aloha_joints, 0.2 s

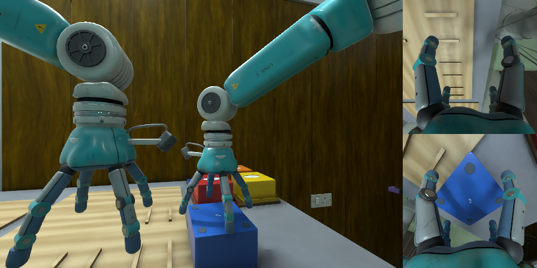R joints 115 24 -114 77 -54 60 -41, 497 -34 90, 1 1 -100, 19 -98 0, 126, tips 0 -73 123, 72 0 123, 0 72 124, -73 0 123. L joints 113 52 -102 119 -73 66 -43, 378 135 127, 0 0 -100, -56 -83 0, 126, tips 0 73 123, 73 0 123, 0 -73 123, -73 0 123. Torso joints 380. Base. Head 0 0. Camera 168 0 244, 100 0 0, 0 -100 0
[1.972, 0.913, -1.772, 2.079, -1.275, 1.143, -0.743, 1.00, 0.000, 0.073, 0.123, 0.073, 0.000, 0.123, 0.000, -0.073, 0.123, -0.073, 0.000, 0.123, 2.013, 0.417, -1.993, 1.346, -0.941, 1.051, -0.715, 1.00, 0.000, -0.073, 0.123, 0.072, 0.000, 0.123, 0.000, 0.072, 0.124, -0.073, 0.000, 0.123, 0.380, 0.000, 0.000, 0.000, 0.001, 0.002]

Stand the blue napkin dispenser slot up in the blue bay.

[1.971, 0.913, -1.772, 2.079, -1.275, 1.143, -0.743, 1.00, 0.000, 0.073, 0.123, 0.073, 0.000, 0.123, 0.000, -0.073, 0.123, -0.073, 0.000, 0.124, 1.989, 0.403, -2.003, 1.341, -0.956, 1.029, -0.710, 1.00, 0.000, -0.072, 0.124, 0.072, 0.000, 0.123, 0.000, 0.072, 0.123, -0.072, 0.000, 0.123, 0.380, 0.000, 0.000, 0.001, 0.002, 0.002]
